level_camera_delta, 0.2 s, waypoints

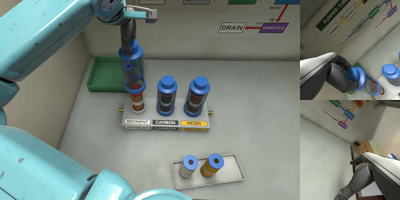R 514 413 138, 0 100 0, 53 0 85, 96, tips 15 -12 123, 21 106 124, 4 106 125. L -64 312 405, 0 100 1, -5 1 -100, 35, tips 16 -22 124, 22 -73 125, 4 -72 125. Base. Camera 671, -2 82 58, 100 2 0

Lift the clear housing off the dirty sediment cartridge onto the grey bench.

R500500500 L481480504500503500485t503469490i499521494m500509497 B500500500
